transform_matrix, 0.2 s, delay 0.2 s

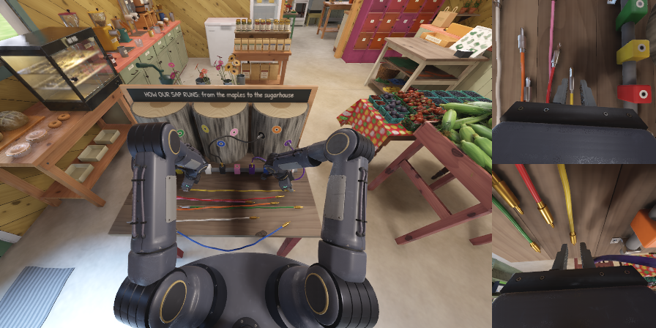R 505 -231 41, -1 -50 -87, 100 -1 0, 23. L 514 316 44, 4 50 -87, 100 -8 -1, 23. Base. Head 0 50. Camera 51 0 773, 64 0 -77, 0 -100 0
right matrix: 0.007 1.000 -0.006 0.505 0.868 -0.009 -0.497 -0.231 -0.497 -0.002 -0.868 0.041; gripper: 0.023
left matrix: 0.075 0.997 0.037 0.514 0.863 -0.083 0.499 0.316 0.500 -0.006 -0.866 0.044; gripper: 0.023
base: 0.000 0.000 0.000
head: 0.000 0.872

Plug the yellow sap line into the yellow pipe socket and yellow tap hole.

right matrix: 0.010 1.000 0.000 0.505 0.864 -0.009 -0.503 -0.231 -0.503 0.005 -0.864 0.020
left matrix: 0.011 1.000 0.002 0.510 0.866 -0.010 0.500 0.317 0.500 -0.004 -0.866 0.021
